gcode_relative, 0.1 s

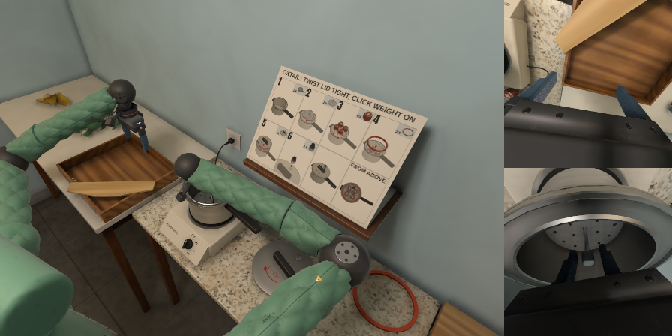R 663 152 939, 46 7 -89, -18 98 -1, 40. L 608 508 1021, 0 0 -100, 0 100 0, 110. Camera 173 -434 1716, 58 48 -66, 64 -76 1

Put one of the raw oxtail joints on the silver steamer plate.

T1 G91 G1 X0.1 Y-0.6 Z9.0
T2 G91 G1 X7.3 Y-7.6 Z-1.1 A0.2 B0.5 C-2.5 S92.0
